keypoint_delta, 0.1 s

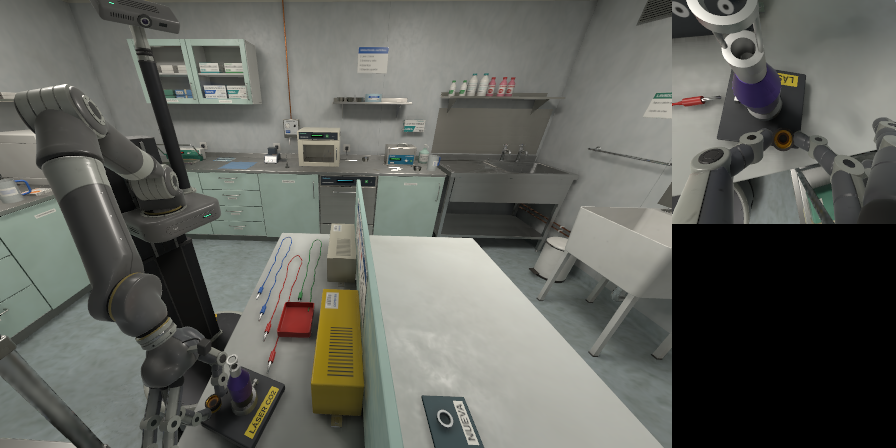R -263 570 280, 42 89 -17, -27 -6 -96, 24, tips 0 -26 175, 30 116 164, 0 21 178, -30 117 163. Base. Camera 1506, 0 46 89, 100 -1 0

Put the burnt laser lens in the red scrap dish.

R503493533493499482499501511t500510497i500492505m500487495r500492506 B500500500
